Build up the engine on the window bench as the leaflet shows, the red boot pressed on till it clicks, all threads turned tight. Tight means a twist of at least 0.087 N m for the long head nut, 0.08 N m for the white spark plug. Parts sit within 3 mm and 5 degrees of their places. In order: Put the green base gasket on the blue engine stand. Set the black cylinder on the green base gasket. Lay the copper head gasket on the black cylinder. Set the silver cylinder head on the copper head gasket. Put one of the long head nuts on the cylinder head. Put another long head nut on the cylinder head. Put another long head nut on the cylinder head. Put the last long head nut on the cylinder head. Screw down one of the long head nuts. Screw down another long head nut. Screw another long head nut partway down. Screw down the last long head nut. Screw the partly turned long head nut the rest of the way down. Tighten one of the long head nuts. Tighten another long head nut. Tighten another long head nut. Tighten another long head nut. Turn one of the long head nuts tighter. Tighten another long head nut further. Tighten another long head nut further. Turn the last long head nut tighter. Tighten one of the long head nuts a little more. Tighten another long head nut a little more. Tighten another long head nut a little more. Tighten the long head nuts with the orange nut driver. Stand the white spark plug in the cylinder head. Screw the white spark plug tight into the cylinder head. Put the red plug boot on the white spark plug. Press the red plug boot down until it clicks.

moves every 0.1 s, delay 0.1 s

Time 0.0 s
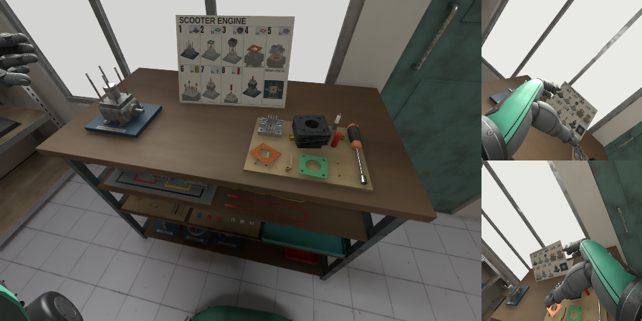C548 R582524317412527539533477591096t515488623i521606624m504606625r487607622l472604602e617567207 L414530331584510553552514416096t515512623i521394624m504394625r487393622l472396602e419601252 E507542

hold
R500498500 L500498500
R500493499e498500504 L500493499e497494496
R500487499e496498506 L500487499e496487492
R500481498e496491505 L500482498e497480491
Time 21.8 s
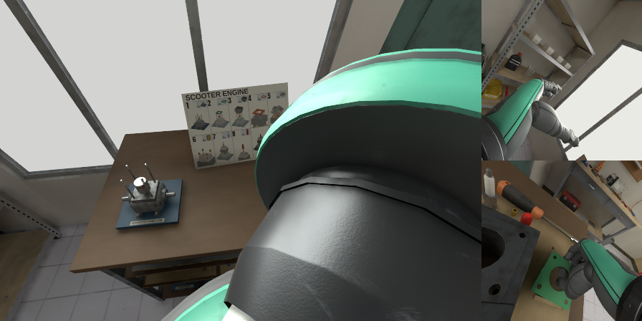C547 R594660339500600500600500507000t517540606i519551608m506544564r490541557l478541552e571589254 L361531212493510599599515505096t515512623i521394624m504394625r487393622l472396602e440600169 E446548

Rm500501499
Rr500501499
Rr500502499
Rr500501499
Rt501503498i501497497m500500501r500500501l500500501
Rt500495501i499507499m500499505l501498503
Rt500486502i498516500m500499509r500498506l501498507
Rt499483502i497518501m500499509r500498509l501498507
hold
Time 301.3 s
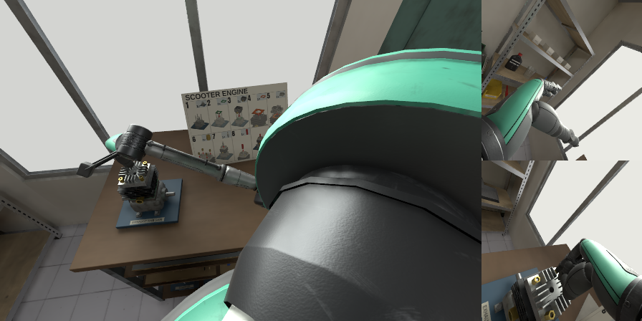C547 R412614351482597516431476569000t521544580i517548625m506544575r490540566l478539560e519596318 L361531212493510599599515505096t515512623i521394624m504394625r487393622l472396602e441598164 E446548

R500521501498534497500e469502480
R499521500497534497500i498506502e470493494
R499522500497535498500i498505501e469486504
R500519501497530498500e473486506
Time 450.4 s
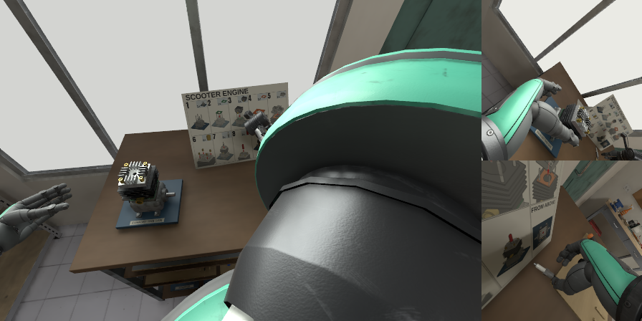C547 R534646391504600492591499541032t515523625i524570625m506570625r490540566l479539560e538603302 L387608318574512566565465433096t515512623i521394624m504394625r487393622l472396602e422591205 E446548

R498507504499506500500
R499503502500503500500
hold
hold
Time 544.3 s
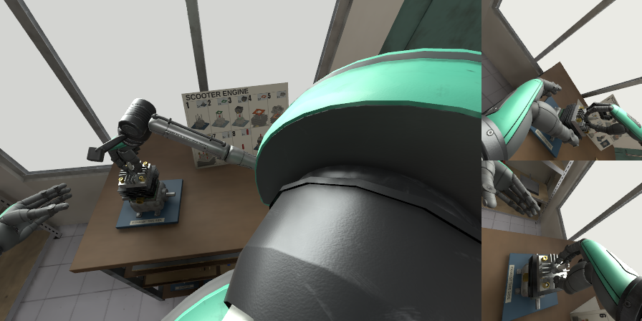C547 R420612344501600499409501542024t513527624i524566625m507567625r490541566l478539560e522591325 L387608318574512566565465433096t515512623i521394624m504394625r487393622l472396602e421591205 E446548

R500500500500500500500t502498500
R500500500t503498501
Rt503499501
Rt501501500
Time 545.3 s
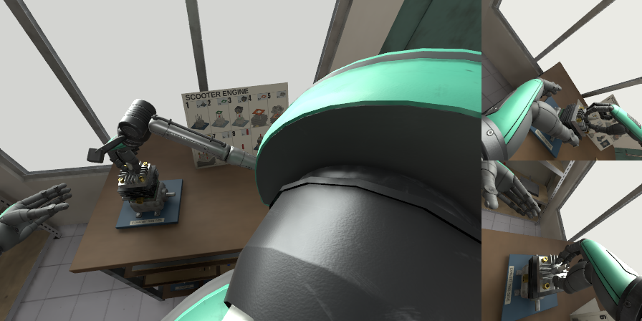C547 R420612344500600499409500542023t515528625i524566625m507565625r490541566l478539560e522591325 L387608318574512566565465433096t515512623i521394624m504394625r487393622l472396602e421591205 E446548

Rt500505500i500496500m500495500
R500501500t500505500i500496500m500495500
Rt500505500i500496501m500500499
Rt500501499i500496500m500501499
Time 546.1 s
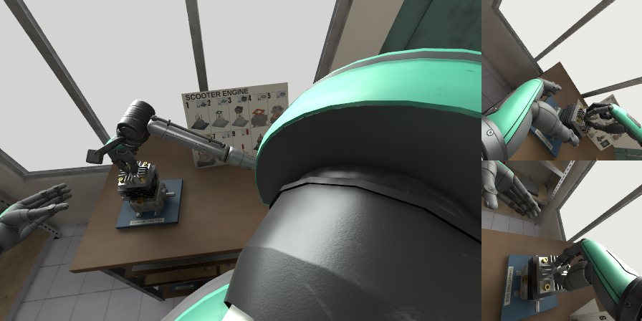C547 R419612344500600500409500542011t515533624i524557626m507562625r490541566l478539560e521591325 L387608318574512566565465433096t515512623i521394624m504394625r487393622l472396602e421591205 E446548

Rt502510497i498496498m499495498r500500499l501500499
Rt503520493i497491495m499491496r500500497l501500497
Rt503527489i497487493m499488494
Rt503525490m500489495r500500497
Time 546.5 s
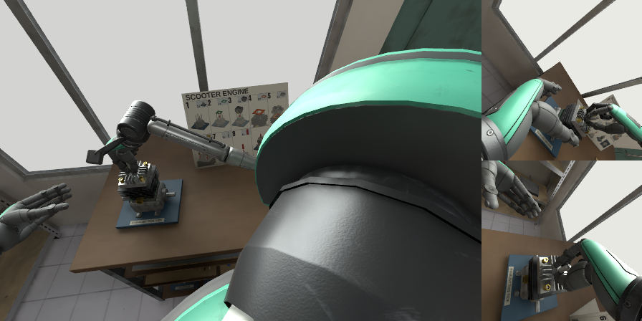C547 R420612344500600500409500541008t515535624i524555625m506561625r490541565l479539559e521591325 L387608318574512566565465433096t515512623i521394624m504394625r487393622l472396602e422591205 E446548

R501500502500504500500t503521492i497489496m500490496r500500497l501500497
R501500503500508500500t502516494i497493497m500492497
R501501502500509500500t502518493i497491497m499491496r500500497
R501501503500510500500t503521492i497490496m499489496r500500497l500500498
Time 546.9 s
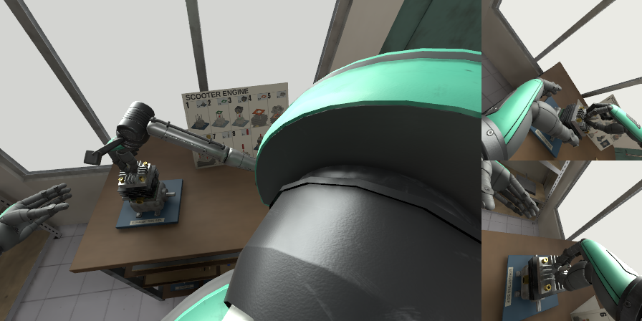C547 R420612344500600500411500546007t514536624i524554625m507561625r490540561l479539555e521591324 L387608318574512566565465433096t515512623i521394624m504394625r487393622l472396602e422591205 E446548

R501501503499510500500t504524490i497489495m499487494l500500498
R501501503500510500500r500501497l500501498
R501501503500510500500
R502501503500510500500t506523491l500501499
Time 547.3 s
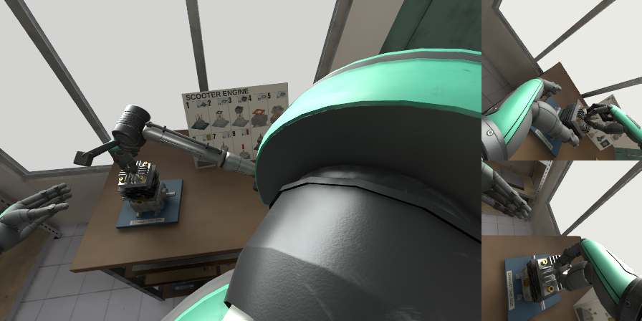C547 R419612344499600500419500558006t512536623i523553625m506561625r490540558l479539553e520593323 L387608318574512566565465433096t515512623i521394624m504394625r487393622l472396602e422591205 E446548

R502501503500510500500
R502501504500510499500i498490496r499501499l500501499
R502501504500510499500
R502501504500510500500t508523490r499501499l500501499
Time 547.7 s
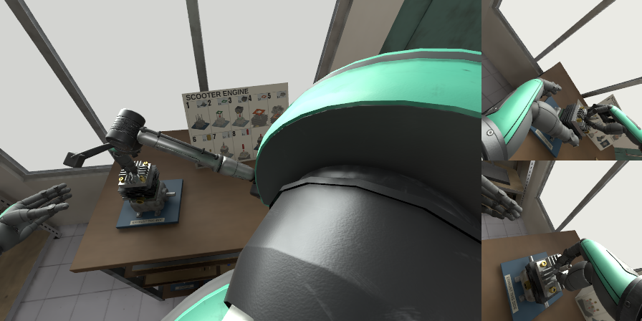C547 R420612344499600500427500569005t511537623i523553624m506561624r490541557l479540552e518594321 L387608318574512566565465433096t515512623i521394624m504394625r487393622l472396602e422591205 E446548

R502501503500510500500
R501502504500510500500
R501502504500510499500t510522491r500501500
R502501504500511499500
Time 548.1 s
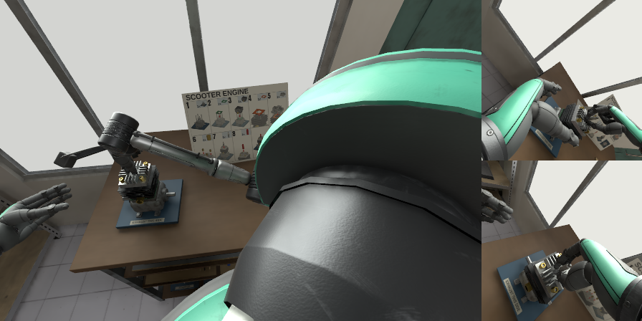C547 R419612344499600500437499578004t510537623i524552624m506561624r490542556l478542551e515594319 L387608318574512566565465433096t515512623i521394624m504394625r487393622l472396602e422591205 E446548

R502502504500511499500
R502502504500510500500
R502502504500510500500t512523491i497493497m500487494
R502502504500511499500
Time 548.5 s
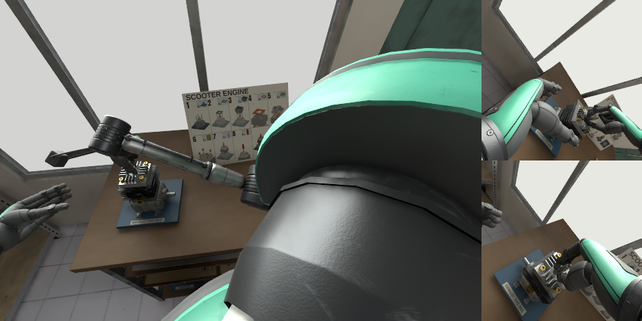C547 R419612344499600500449500586004t509537623i524550624m506561624r490543556l478542551e512595317 L387608318574512566565465433096t515512623i521394624m504394625r487393622l472396602e422591206 E446548

R502502504499511499500
R503502504499510500500t514523490m498485493
R503502504500510500500
R503502504500511499500
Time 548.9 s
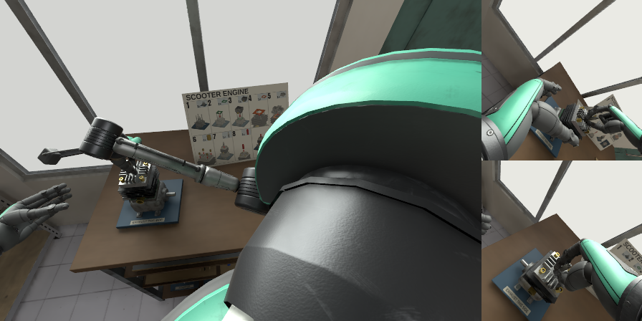C547 R419612344499600500461500592004t508537623i523550624m507562625r490543556l478542551e509595315 L387608318574512566565465433096t515512623i521394624m504394625r487393622l472396602e422591206 E446548

R504502504500511499500t517524490i499500500m500484493
R504502504499511500500
R504502504499509500500t519525489m500482492
R501500501500497500500t521525489m500484493
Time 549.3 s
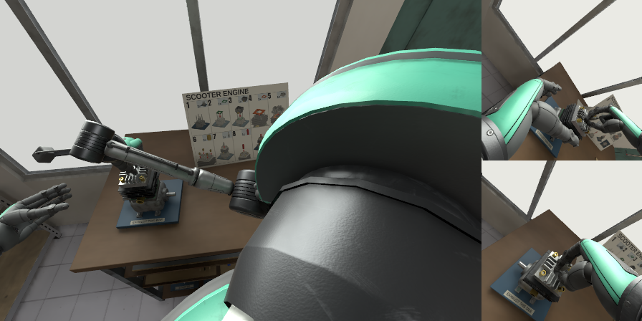C547 R419612344499600500473500596001t506538622i522546622m506563625r490543556l478542551e506595313 L387608318574512566565465433096t515512623i521394624m504394625r487393622l472396602e422591206 E446548

hold
R502500502500498500500t522525489m500481491
Ri500499500m499483492
hold
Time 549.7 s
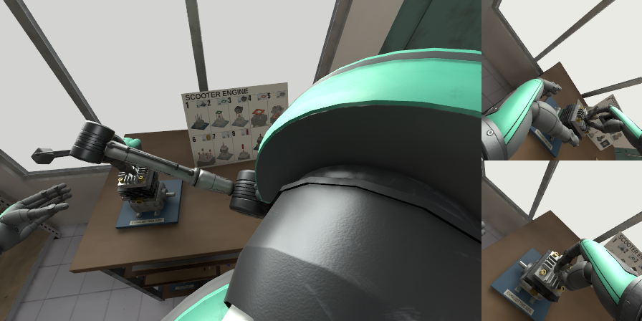C547 R419612343499600501469499595001t507539622i522547622m507564625r490543556l478542551e506595313 L387608318574512566565465433096t515512623i521394624m504394625r487393622l472396602e421591205 E446548

R500500500500500500500m498480491
Rt520525489m499479490
hold
hold
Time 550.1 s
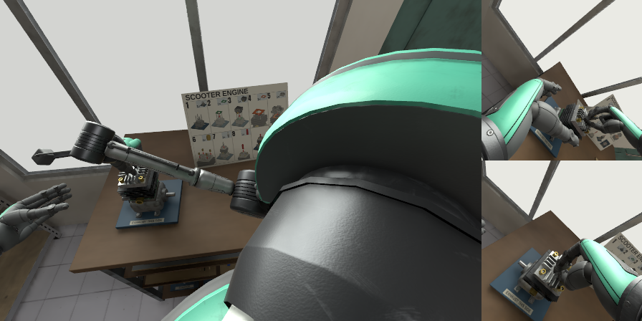C547 R419612343500600501469499595001t508539622i523546623m505563625r490543556l478542551e506595313 L386608318574512566565465433096t515512623i521394624m504394625r487393622l472396602e421591205 E446548

R499500500500500500500
hold
Ri499499500m499478489
hold
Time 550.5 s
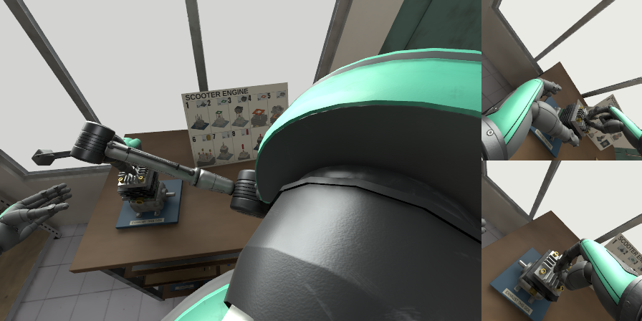C547 R419612343500600501468499595001t508539622i523546623m505564625r490543556l478542551e506595313 L386608318574512566565465433096t515512623i521394624m504394625r487393622l472396602e421591205 E446548

Rt515517494m501484493
Rt504503499i499499499m504501500
Rt499497501i500499499m504508503
Rt499496501i500500499m503507502
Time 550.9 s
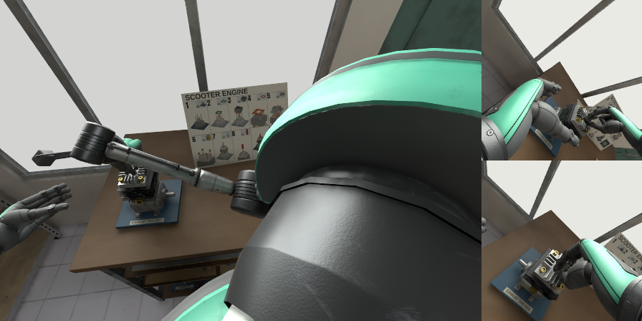C547 R419612343500600501468499595000t509542622i524548624m502559623r490543556l478542551e506595313 L386607318574512566565465433096t515512623i521394624m504394625r487393622l472396602e421591205 E446548

Rt499495500i499501499m502507502
Rt499495500i499501499m502507502
Rt500489501i500508500m502512502r500499502l500499501
Rt504486502i500517501m503516502r500500504l500499503
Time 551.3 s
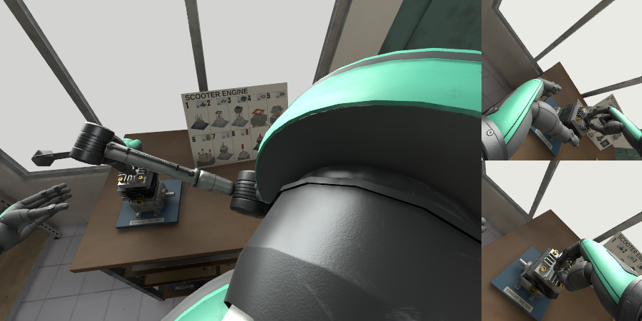C547 R419612342501600501469499595003t508538622i524550623m502561624r490543556l478541551e506595313 L386607318574512566565465433096t515512623i521394624m504394625r487393622l472396602e421591206 E446548

Rt506485502i500521501m504518502r500499503l501498506
Rt507484503i499522502m505518502r500498506
Rt507485503i499522503m506517503r500498505l500499502
Rt509492502i497519503m505505501r500499505l500500502
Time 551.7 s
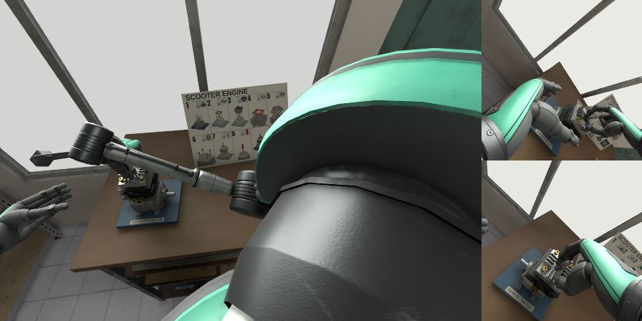C547 R419612343500600501469499595034t510523624i524567623m506578625r490541562l479539556e506595313 L386607318574512566565465433096t515512623i521394624m504394625r487393622l472396602e421591206 E446548

Rt506504500i499502501m500494500r500500503l500500503
Rt505509500i500494501m499488500r500500502
Rt504510500i502489501m498488500
Rt504516498i501498500m498496499r500500499l501500500
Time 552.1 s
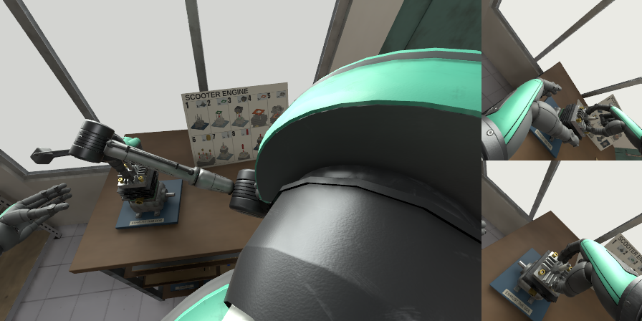C547 R419611343500600501468499595041t511518625i523573626m508575626r490540566l478539559e506595313 L386607318574512566565465433096t515512623i521394624m504394625r487393622l472396602e421591205 E446548

Rt506528494i499493498m498491497r500500497l501500497
R501503502t508535489i498490496m498486494
R502502505499502500500m499486495r500500497
R503501507498503500500t509520493i500493498m499487496r500500497l501501498
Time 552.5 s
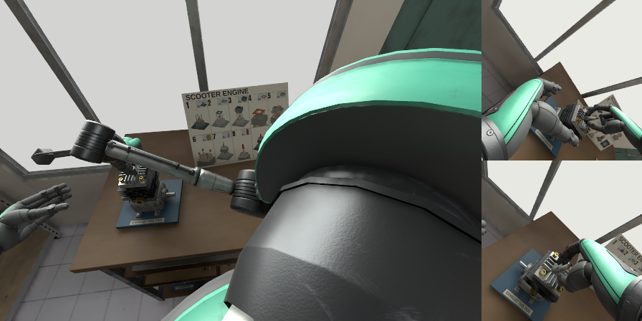C547 R419612343500600501468499595012t512539621i522563623m507570624r490540563l479539557e507595313 L387608318574512566565465433096t515512623i521394624m504394625r487393622l472396602e422591205 E446548

R504499508499500500500m499490497l501501498
R502499507500495500500t503518493i500497500m499495499r500500497l500501498
R502500506500490500500t501515494m499496500r500500497l500500498
R502500506500485500500t499510497i500501501m500500501l500500498
